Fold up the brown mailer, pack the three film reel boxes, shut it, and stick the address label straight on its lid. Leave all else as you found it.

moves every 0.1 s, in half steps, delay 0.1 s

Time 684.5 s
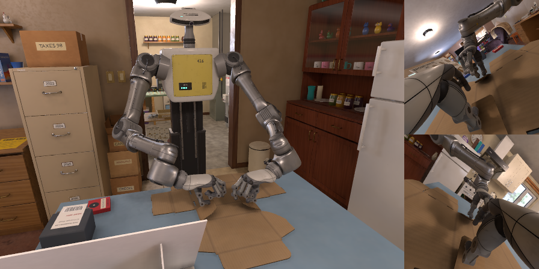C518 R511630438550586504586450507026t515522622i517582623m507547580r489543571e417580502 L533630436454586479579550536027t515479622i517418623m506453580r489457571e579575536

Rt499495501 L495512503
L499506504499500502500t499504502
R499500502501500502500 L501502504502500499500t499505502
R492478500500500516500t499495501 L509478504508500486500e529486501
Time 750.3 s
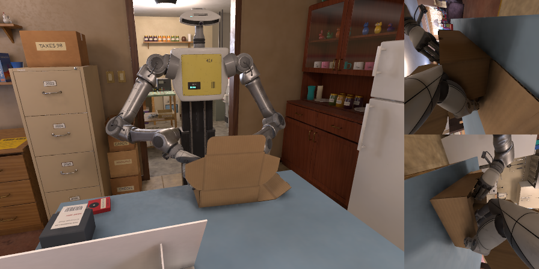C518 R493621452517573434597499524015t516536633i524568635m506567633r488568630e395585533 L549633460518564425598498521000t516462634i524449634m505448634r488448631e602593579

Ri500497500 Lt505464483
R501510492494500499500 Lt505464483
R505524483488502498500i499496499 Lt505464483
R506536479484502497500i499496499 Lt505464483
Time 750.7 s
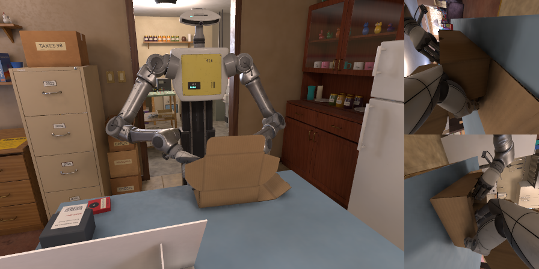C518 R493622450517571432597499523015t516536633i524568635m506567633r488568630e396586534 L549633460518564425598497522000t516462634i524449634m505448634r488448631e602593579

R505540485485500495500 Lt505464483
R501528492488500498500i500497499 Lt505464483
R500512498494500499500 Lt505464483
Lt505464483
